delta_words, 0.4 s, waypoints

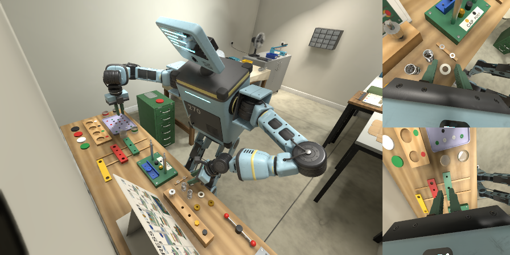R -378 540 885, 0 100 2, 75 -1 66, 15. L 39 716 580, -60 77 21, 34 1 94, 41. Base. Camera 761, 3 58 82, 100 -5 0

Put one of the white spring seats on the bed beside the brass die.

R right 0 L left 1 down 27 away 3 tipaway 0 B500500500
